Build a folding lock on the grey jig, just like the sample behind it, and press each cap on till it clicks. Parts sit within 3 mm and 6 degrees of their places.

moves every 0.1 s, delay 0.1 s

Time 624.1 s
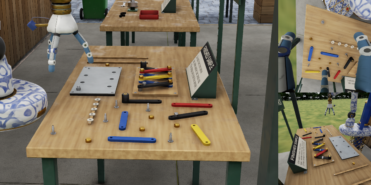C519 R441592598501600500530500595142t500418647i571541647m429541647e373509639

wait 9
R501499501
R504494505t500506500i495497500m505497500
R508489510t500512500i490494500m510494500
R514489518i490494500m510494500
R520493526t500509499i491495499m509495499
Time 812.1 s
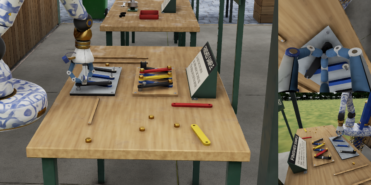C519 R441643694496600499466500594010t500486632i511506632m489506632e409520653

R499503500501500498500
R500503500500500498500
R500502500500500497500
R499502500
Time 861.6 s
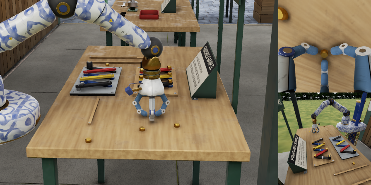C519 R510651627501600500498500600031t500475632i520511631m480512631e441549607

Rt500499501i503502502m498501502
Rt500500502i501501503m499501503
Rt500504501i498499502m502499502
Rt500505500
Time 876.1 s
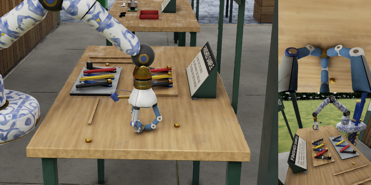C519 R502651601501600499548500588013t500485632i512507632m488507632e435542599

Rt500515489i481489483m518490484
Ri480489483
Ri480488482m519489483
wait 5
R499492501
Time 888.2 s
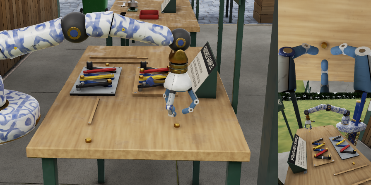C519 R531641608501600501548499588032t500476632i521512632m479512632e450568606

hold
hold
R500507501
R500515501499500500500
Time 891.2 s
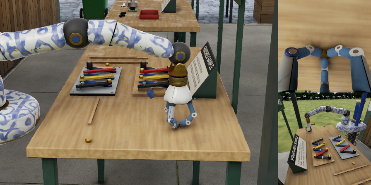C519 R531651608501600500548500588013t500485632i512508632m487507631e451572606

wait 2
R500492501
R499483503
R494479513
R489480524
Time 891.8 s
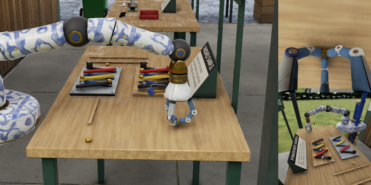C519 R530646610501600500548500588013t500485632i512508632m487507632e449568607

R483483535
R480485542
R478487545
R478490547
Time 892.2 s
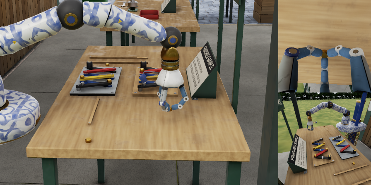C519 R524640623502600500548500588013t500485632i512508632m487507632e445557612

R478492548
R478492548
R478493548
R478495548
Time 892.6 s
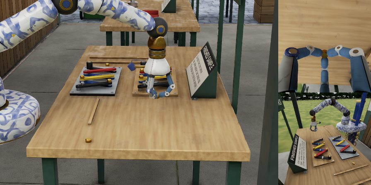C519 R512636646501600500548500588013t500485632i512508632m487507632e438546623

R478495548
R477496548
R477496548
R478497548
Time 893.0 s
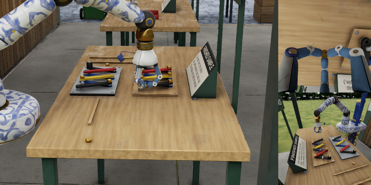C519 R501634666501600500548500588013t500485632i512508632m487507632e433542632

R478498548
R478498548501500500500
R478499548
R478499547
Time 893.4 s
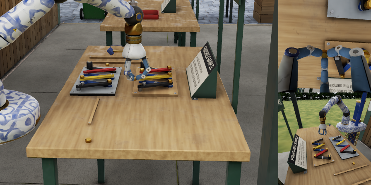C519 R491633687501600500548499588013t500485632i512508632m487507632e429542642

R478500548
R478501548
R479502547
R479503545
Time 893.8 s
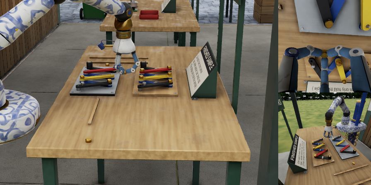C519 R482634705501600500548499588013t500485632i512508632m487507632e427545650

R481504541
R483505536
R487505529
R489506523
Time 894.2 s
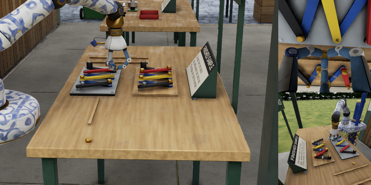C519 R472636724501600500548499588013t500485632i512508632m487507632e423553662

R493507515
R496507508
R498504503
R499501501
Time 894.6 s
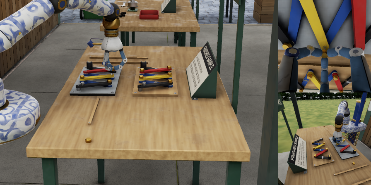C519 R469638729501600501548499588013t500485632i512508632m487507632e422556665

R500500500
hold
Ri476484473m526487475
R499502499
R498504498
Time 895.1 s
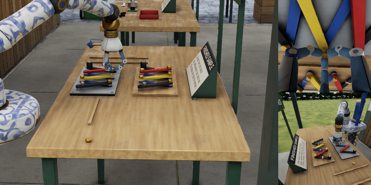C519 R469639730501600501548499588013t500485632i512508632m487507632e422556665

R499504499
R500503500
R500504500
R500504499
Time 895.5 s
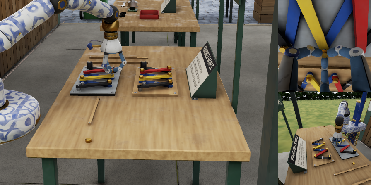C519 R468641730501600501548499588013t500485632i513507632m488507632e423556665

R500505499
R500505500
hold
R499501500
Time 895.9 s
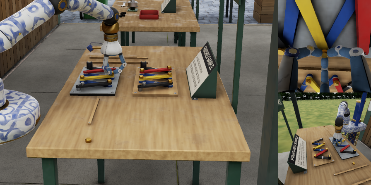C519 R469643729501600501548499588013t500485632i513507632m488507632e423557666

hold
hold
R500502500
hold
R500503500
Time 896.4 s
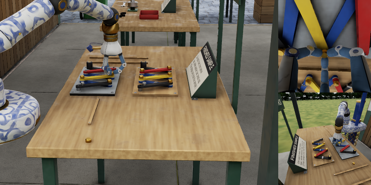C519 R468643729501600501548499588013t500485632i513507632m488508632e423557666

hold
R500505500
R500506500
R500509500
R500511500
R500512499i474485474m525485475
R500513500
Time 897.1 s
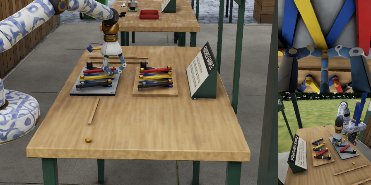C519 R468643729501600501548498588013t500485631i513507631m488508631e423557666

hold
R500512500
R500509500
R500505500
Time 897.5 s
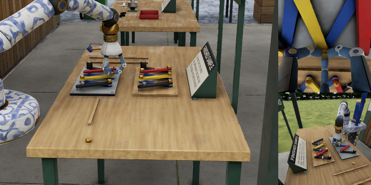C519 R468643729501600501548498588014t500485631i513507631m487508631e423557666

R500501500
R500498500
R500497500
R500496500
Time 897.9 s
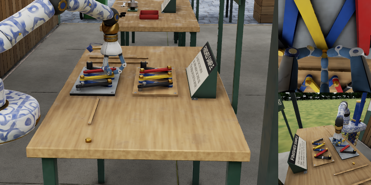C519 R468643730501600501548499588013t500485632i512507632m487507632e423557666

hold
hold
hold
R500502499t500511492i485491488m515492488
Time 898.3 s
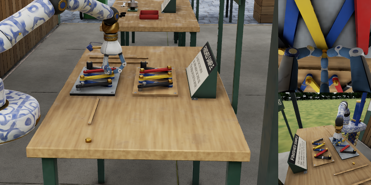C519 R468642730501600501548499588013t500485632i512507632m487507632e423557666

R500504499t500500499i499500500m501500500
Rt500499500i501500500m499500500
Rt500498500i502501500m498501500
Rt500497500i502501500m498501500
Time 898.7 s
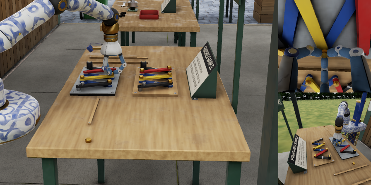C519 R468643729501600501548499588015t500484632i513508632m487507632e423557666

Rt500497500i503501500m497502500
R500501500t500492500i507504500m493504500
Rt500494500
hold
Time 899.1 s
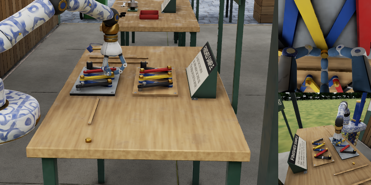C519 R468643729501600501548499588025t500479632i517510632m482510632e423557666

R500498500m498501501
R500490500t500500501
R500482500
R499479500
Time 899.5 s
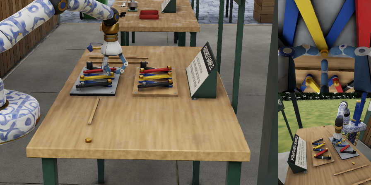C519 R468641729501600501548499588032t500476632i521512632m479512633e422555665

R500480500
R500488500
hold
hold
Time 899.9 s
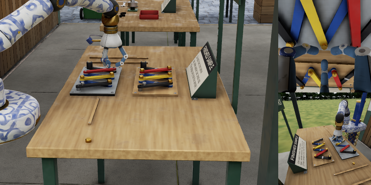C519 R468634729501600501548499588032t500476633i521512632m479512633e422554665

hold
R500499499 B500503500
B499509500
B498516500
B497522500
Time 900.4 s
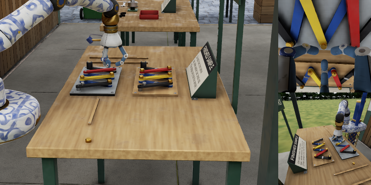C519 R468634732501600501548499588032t500476633i521512632m479512633e421553668

B497527500
B496532500
B496536500
B495539500
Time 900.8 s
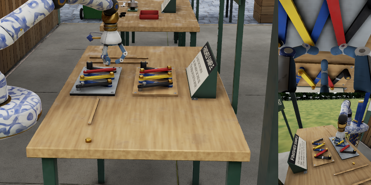C519 R467634742501600501548499588032t500476633i521512632m479512633e421553677

B495541500
R500500500 B495543500
B495543500
B495542500
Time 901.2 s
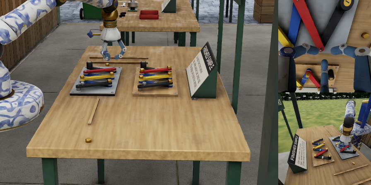C519 R466634760501600501548499588032t500476633i521512632m479512633e419554695

B495540500
B495538500
B496534500
B496529500
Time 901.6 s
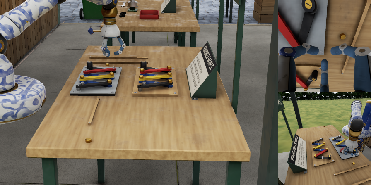C519 R464634780501600501548499588032t500476633i521512632m479512633e417554716

B497524500
B498519500
B499513500
hold
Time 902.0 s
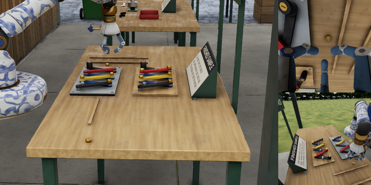C519 R463634789501600501548499588032t500476633i521512632m479512633e417554724

hold
hold
hold
hold
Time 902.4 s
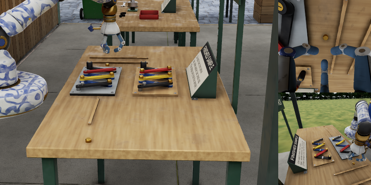C519 R464634790501600501548499588032t500476633i521512632m479512633e417554725

hold
R496500502500494500500t500499500
R493501505500488500500
R493504505500485500500
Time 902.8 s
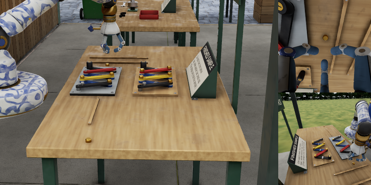C519 R462634791501600501543499591032t500476633i521512632m479512633e416553725

R494507504500484500500
R496510502500484500500
R497511501500485500500
R499511501500487500500
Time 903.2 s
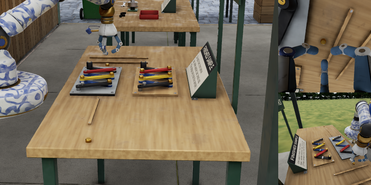C519 R460637792501600501523499597032t500476633i521512632m479512633e417554726

R499509500500490500500
R500505500500494500500
R500501500
hold
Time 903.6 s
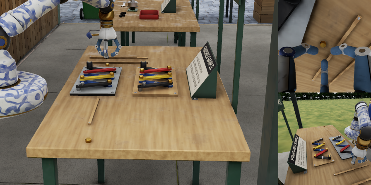C519 R460641792501600501508499600032t500476633i521512632m479512633e418556726

hold
R499507498
R498514496
R498518496
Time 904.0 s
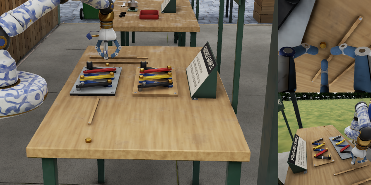C519 R460644791501600501508499600032t500476633i521512632m479512633e418556726

R499518497
R500515498
R500511500
R500505500
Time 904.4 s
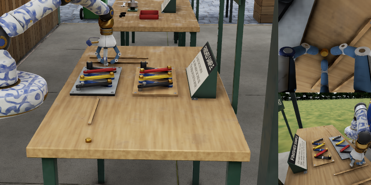C519 R459650791501600501508499600032t500476633i521512632m479512633e419558726

R500501500501500500500
hold
hold
Rt500503500i498499501m503499500
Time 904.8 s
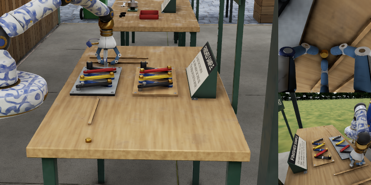C519 R459651791501600502508498600032t500476633i521512632m479512633e419558726

Rt500506500i496498501m505498500
hold
Rt500504500i495497500m505497500
Rt500504500i495497500m504497500
Ri495497500m504497500
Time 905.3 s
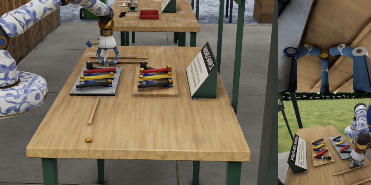C519 R459651791501600502508498600022t500481633i517510633m484510633e419558726

Rt500504500i495497500m505497500
Rt500500499i495497500m501500500
Rt500504496i494496495m506497495
Rt500512491i484490485m517490486
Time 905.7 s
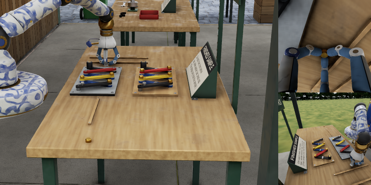C519 R459651791501600502508498600015t500483633i512507634m487508634e419558726

Rt500518486i478487476m524486477
Rt500515490i481489483m520488483
Rt500515489i481489482m520488482
Rt500516489i480489482m521488481
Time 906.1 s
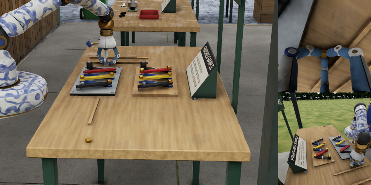C519 R459651791501600502508498600013t500484632i511506632m487507632e419558726

Rt500516488i480489481m521487480
Ri479488480
Rt500517488m522486479
Rt500517487i479488479m522486478
Rt500518487i478487479m523486478
Ri478487478m523486477
Rt500518486i477487477m524485476
Rt500519485i477487476
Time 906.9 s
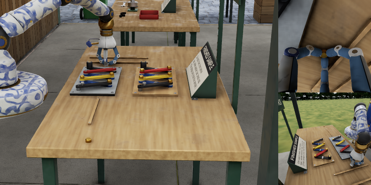C519 R459651791501600501508498600013t500484632i511507632m487507632e419558726

Rm524485475
R500499500t500520485i476486475m525484474
R500492500t500520484i475486474m525484473
R499484498
R495478490i475486473m526484472
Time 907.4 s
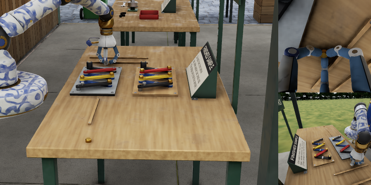C519 R459649791501600501508498600013t500485632i511507632m487507632e419558726

R490477480
R486478469
R481482461
R479486456
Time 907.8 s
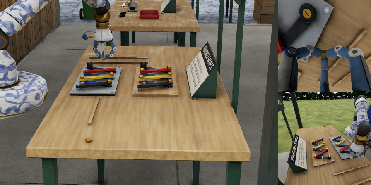C519 R454639778501600502508498600013t500485632i511507632m487507632e415541715

R478489454499500501500
R478492454
R479495456
R481499460
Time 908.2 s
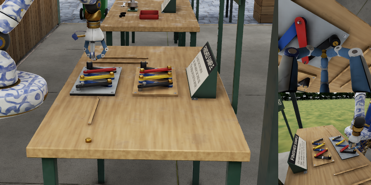C519 R445635758501600502508498600013t500485632i511507632m487507632e407527702

R483501465
R486503472
R489505478
R493507486
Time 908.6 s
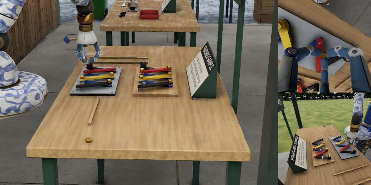C519 R440637745501600501508499600013t500485632i511507632m487507632e403522695

R496507492
R498505497
R500502499
hold
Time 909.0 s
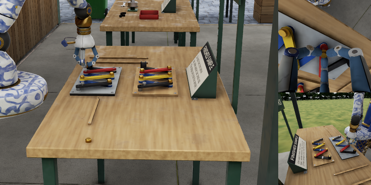C519 R439639743501600501508499600013t500485632i511507632m487507632e403521695

hold
R500502500
R500505500
R500505500
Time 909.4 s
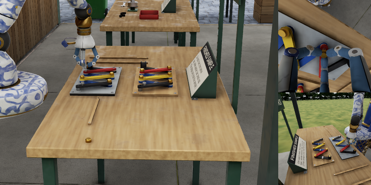C519 R439640743501600501508499600013t500485632i511507632m487507632e403522695

R500503500
R500503500
R500504500
R500505500
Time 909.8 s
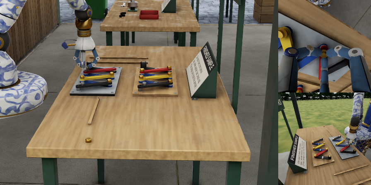C519 R439642743501600501508499600013t500485632i511507632m487507632e404523696

R499505499
R500504500
R500501500
Ri476485474m526483472
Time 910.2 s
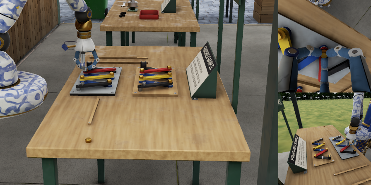C519 R439643743501600501508499600013t500485632i511507632m487507632e405523696

hold
hold
R500502500
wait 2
R500503500
R500504500
R500506499
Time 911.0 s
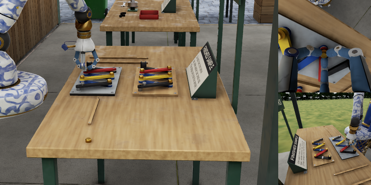C519 R439643743501600501508499600013t500485632i511507632m487507632e405523697

R500508499
R500510500
R500511500t500521483i475485473m527485473
R500512500
